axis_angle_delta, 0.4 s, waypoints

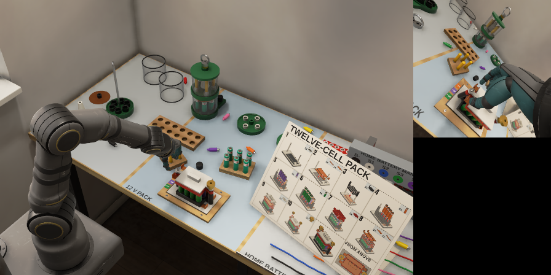R 458 -55 955, 0 0 -100, 100 8 0, 24, tips 13 14 104, 13 64 105, 5 36 63. Base. Camera -318 -709 2029, 60 41 -69, 56 -83 0

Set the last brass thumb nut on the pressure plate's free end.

position: -0.7 16.7 -0.3; rotation: 0.03 0.00 1.00 8.2; gripper: 2.4; thumb: 0.0 0.1 0.0; index: 0.0 0.1 0.0; middle: -0.1 0.0 0.0
base: 0.0 0.0 0.0
